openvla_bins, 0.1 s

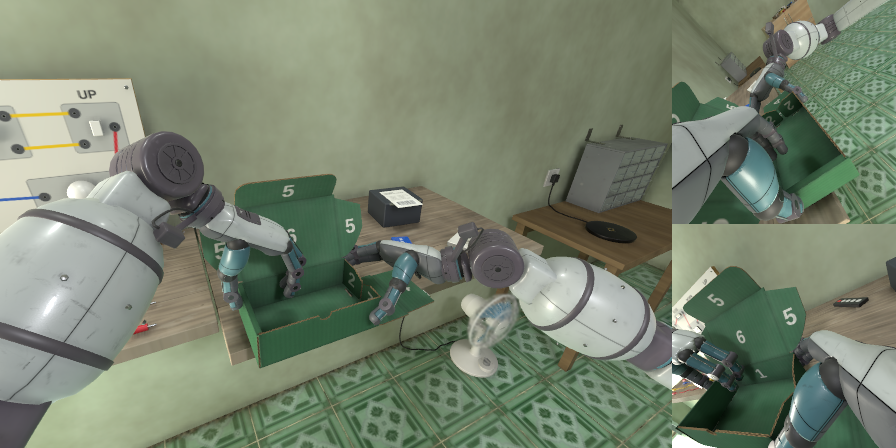R 36 122 614, -80 58 -15, -44 -42 79, 119, tips 17 -15 149, 28 139 146, 8 136 153. L -123 114 551, -6 86 51, -90 17 -41, 67, tips 23 -13 154, 30 -101 154, 6 -102 155. Base. Camera 1250, 2 -89 -46

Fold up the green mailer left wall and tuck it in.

128 128 128 128 128 128 251 128 128 128 128 128 128 128 128 128 123 122 121 128 128 128 130 128 128 128 128 128 128 128 128 128 128 128 128
